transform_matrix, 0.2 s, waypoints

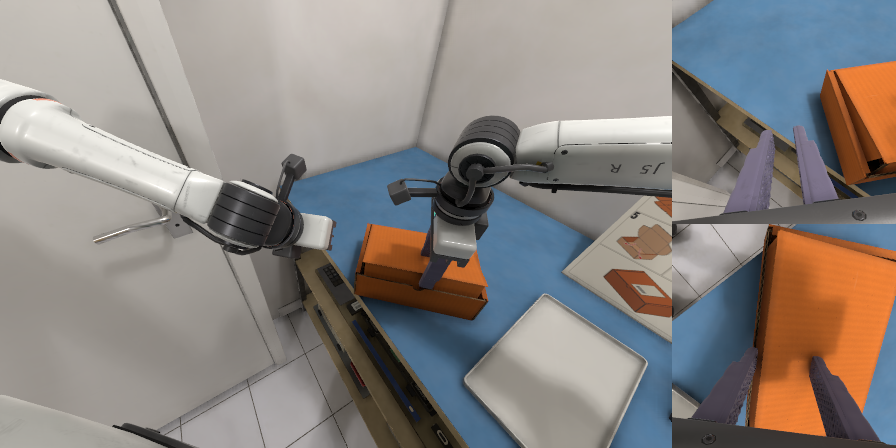R 485 -64 957, 17 0 -99, 99 2 17, 58. L 492 157 968, 66 -8 -75, -3 -100 8, 22. Base. Camera 150 23 1332, 72 21 -67, 28 -96 0
right matrix: -0.022 0.985 0.171 0.485 1.000 0.023 -0.004 -0.064 -0.008 0.171 -0.985 0.957; gripper: 0.058
left matrix: 0.750 -0.028 0.661 0.492 0.033 -0.996 -0.079 0.157 0.661 0.081 -0.746 0.968; gripper: 0.022
base: 0.000 0.000 0.000

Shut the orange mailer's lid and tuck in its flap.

right matrix: -0.022 0.996 -0.089 0.484 1.000 0.021 -0.003 -0.064 -0.001 -0.089 -0.996 0.944
left matrix: 0.749 -0.025 0.662 0.493 0.033 -0.997 -0.075 0.156 0.661 0.078 -0.746 0.968
base: 0.000 0.000 0.001
